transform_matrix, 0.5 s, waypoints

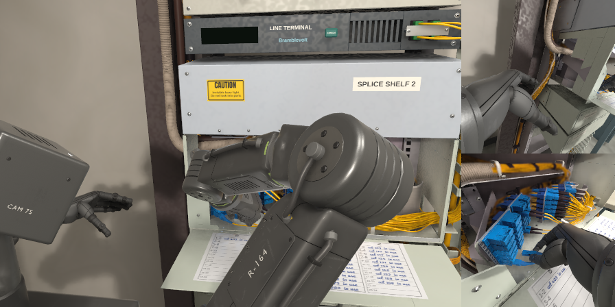R 467 -201 26, 49 33 -81, 48 -87 -6, 0, tips 14 32 104, 15 48 105, 5 38 53, -9 35 47, -18 35 43. L 466 63 10, 5 -89 -46, -95 10 -28, 81, tips 13 10 103, 18 -89 104, 3 -89 105, -11 -90 102, -24 -88 86. Camera -257 -323 397, 94 17 -30, 17 -99 -3
right matrix: 0.726 0.484 0.488 0.467 0.360 -0.873 0.329 -0.201 0.585 -0.063 -0.808 0.026; gripper: 0.000; thumb: 0.014 0.032 0.104; index: 0.015 0.048 0.105; middle: 0.005 0.038 0.053; ring: -0.009 0.035 0.047; little: -0.018 0.035 0.043
left matrix: -0.297 -0.954 0.047 0.466 -0.448 0.096 -0.889 0.063 0.843 -0.285 -0.456 0.010; gripper: 0.081; thumb: 0.013 0.010 0.103; index: 0.018 -0.089 0.104; middle: 0.003 -0.089 0.105; ring: -0.011 -0.090 0.102; little: -0.024 -0.088 0.086

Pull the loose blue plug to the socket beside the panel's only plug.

right matrix: 0.707 0.549 0.445 0.470 0.423 -0.834 0.355 -0.197 0.566 -0.063 -0.822 0.025; thumb: 0.017 0.051 0.095; index: 0.017 0.030 0.096
left matrix: -0.298 -0.953 0.047 0.466 -0.448 0.096 -0.889 0.063 0.843 -0.286 -0.456 0.010
